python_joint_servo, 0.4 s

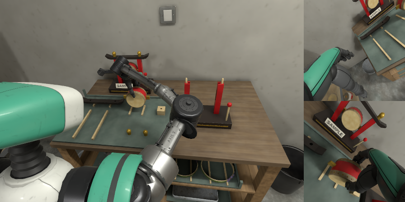R joints 111 29 -79 88 57 -88 53, 657 -87 923, 1 -13 -99, 100 0 1, 52, tips 15 11 125, 24 79 125, 6 78 125, -10 40 60, -21 41 54. L joints 96 98 -32 136 101 -93 42, 379 303 1032, 0 0 -100, -100 0 0, 96, tips 15 12 123, 21 -106 124, 4 -106 125, -12 -107 122, -28 -104 102. Torso joints 121. Base. Camera -79 -332 1436, 78 17 -61, 15 -98 -9
right.servo_j([1.934, 0.504, -1.378, 1.535, 1.000, -1.535, 0.933])
right.gripper.move(0.052)
right.move_thumb(0.015, 0.011, 0.125)
right.move_index(0.024, 0.079, 0.125)
right.move_middle(0.006, 0.078, 0.125)
right.move_ring(-0.010, 0.040, 0.060)
right.move_little(-0.021, 0.041, 0.054)
left.servo_j([1.671, 1.705, -0.553, 2.371, 1.767, -1.620, 0.725])
left.gripper.move(0.096)
left.move_thumb(0.015, 0.012, 0.123)
left.move_index(0.021, -0.106, 0.124)
left.move_middle(0.004, -0.106, 0.125)
left.move_ring(-0.012, -0.107, 0.122)
left.move_little(-0.028, -0.104, 0.102)
torso.move(0.121)
base.move(0.000, 0.000, 0.000)

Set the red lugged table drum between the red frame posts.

right.servo_j([2.054, 0.621, -1.290, 1.539, 1.128, -1.636, 0.782])
right.gripper.move(0.038)
right.move_thumb(0.017, 0.038, 0.120)
right.move_index(0.022, 0.064, 0.123)
right.move_middle(0.006, 0.064, 0.122)
right.move_ring(-0.010, 0.041, 0.058)
right.move_little(-0.021, 0.040, 0.052)
left.servo_j([1.670, 1.708, -0.556, 2.372, 1.766, -1.616, 0.724])
